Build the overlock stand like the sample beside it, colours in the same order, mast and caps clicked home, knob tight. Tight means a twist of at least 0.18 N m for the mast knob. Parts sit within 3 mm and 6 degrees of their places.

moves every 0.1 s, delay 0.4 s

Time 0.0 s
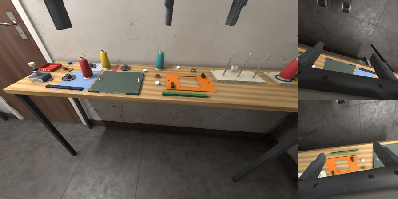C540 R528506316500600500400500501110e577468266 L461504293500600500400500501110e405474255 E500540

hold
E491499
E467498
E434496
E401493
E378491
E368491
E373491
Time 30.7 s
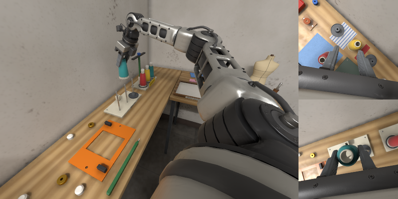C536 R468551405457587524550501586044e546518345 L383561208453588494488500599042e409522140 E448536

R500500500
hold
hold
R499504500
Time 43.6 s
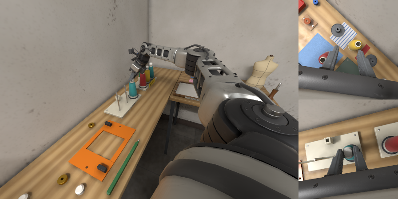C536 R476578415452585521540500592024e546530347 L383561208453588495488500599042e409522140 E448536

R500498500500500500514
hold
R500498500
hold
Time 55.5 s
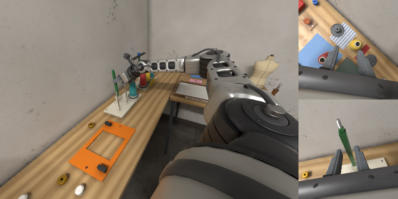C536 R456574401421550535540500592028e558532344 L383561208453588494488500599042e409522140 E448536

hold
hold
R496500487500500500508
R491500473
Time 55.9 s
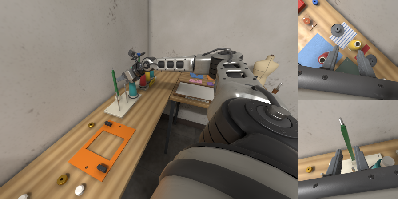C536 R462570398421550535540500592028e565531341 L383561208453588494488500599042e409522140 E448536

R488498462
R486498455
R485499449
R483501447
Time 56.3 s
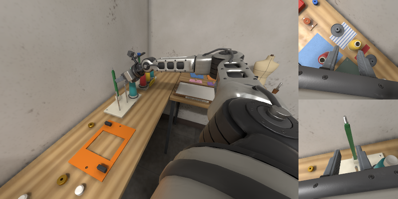C536 R460570394421550535540499592036e566531341 L383561208453588494488500599042e409522140 E448536

R483504448
R485508451e487501504
R488513461e486501506
R491515472e487502506
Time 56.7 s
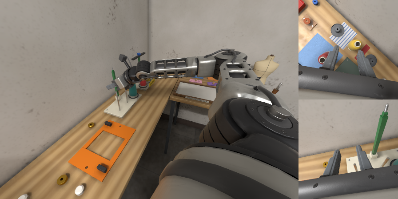C536 R455569377421550535540499592036e568531340 L383561208453588494488500599042e409522140 E448536

R495511485
R498504495
hold
hold
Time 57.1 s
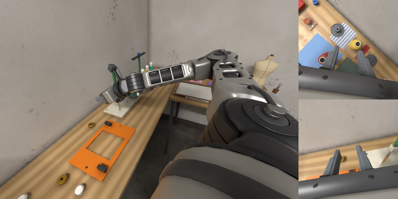C536 R448573355421550535540499592036e563532342 L383561208453588494488500599042e409521140 E448536

B500500501
B497500507
B492500517
B487500530
R500499499 L501500498 B482499542
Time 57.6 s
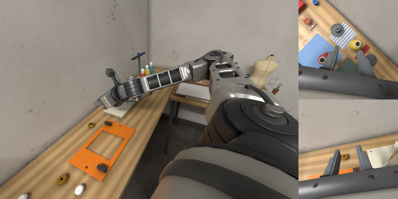C536 R447575352421550535540499592036e561532343 L383561208453588494488500599042e409522140 E448536

B478499553
B474499561
B471498568
R499500499 L500500499 B469498573
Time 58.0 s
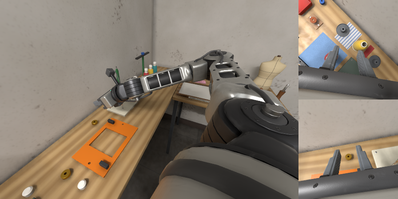C536 R447575352421550535540500592036e560532343 L383561208453588494488500599042e411521138 E448536

B468498575
B468498575
B469497574
B471498570
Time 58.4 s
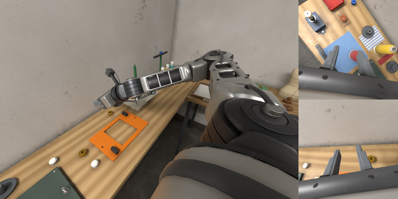C536 R447575352421550535540499592036e561532343 L383561208453588494489500599042e409522139 E448536

B473498564
B476499555
R501500501 B480499546
L500500501 B486499535
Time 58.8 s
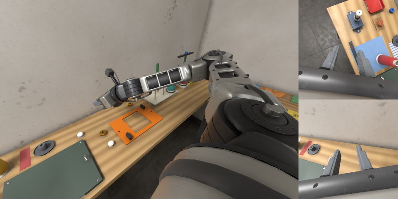C536 R447575352421550535540499592036e560532343 L383561208453588495489500599042e409522139 E448536

B491500523
R501500501 L499500502 B496500511
R501500501 L499500502 B499500509
B500500520
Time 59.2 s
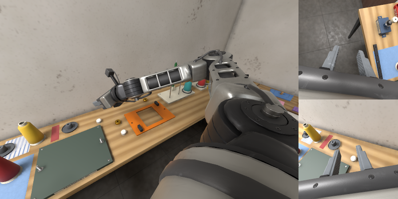C536 R447575352421550535540499592036e559532343 L383561208453588495489500599042e411522137 E448536

L500500499 B500500537
R499500498 B500500551
B500500561
R499500499 B500500567
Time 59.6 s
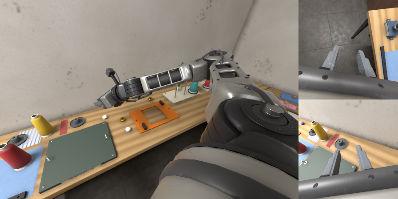C536 R447575353421550535540499592036e561532343 L383561208453588494488500599042e409522140 E448536

L500500499 B500500567
B500500562
B500500552
L500500501 B500500539
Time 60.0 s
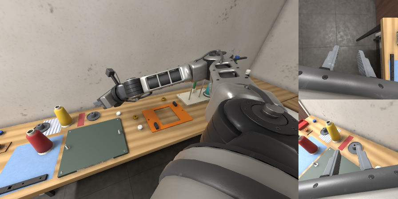C536 R447575352421550535540500592036e561532343 L383561208453588494488500599042e409522139 E448536

R501500501 B500500523
L500500501
R502500501 L500500502
hold
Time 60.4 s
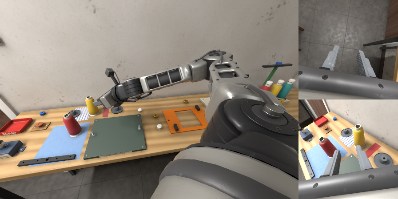C536 R447575352421550535540499592036e558532344 L383561208453588495489500599042e411522138 E448536

R500500500 L500500500
hold
hold
hold
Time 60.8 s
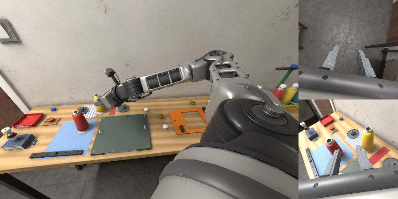C536 R447575353421550535540499592036e561532343 L383561208453588495489500599042e409522140 E448536

R490499490498497496500
R480498479497494491500
R472501470496491488500
R467507465495490485500e449484508
R464512461495488483500e442481505
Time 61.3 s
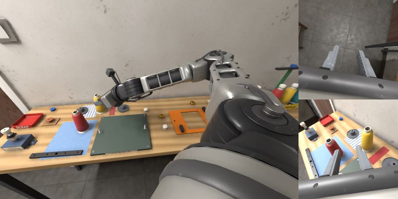C536 R447575353421550535540500592036e561532343 L383561208453588494488500599042e409522140 E448536

R463516460496488482500e437482499
R464521460497488482500e435488493
R465524461497487482500e435495487
R467526463498488482500e438500482
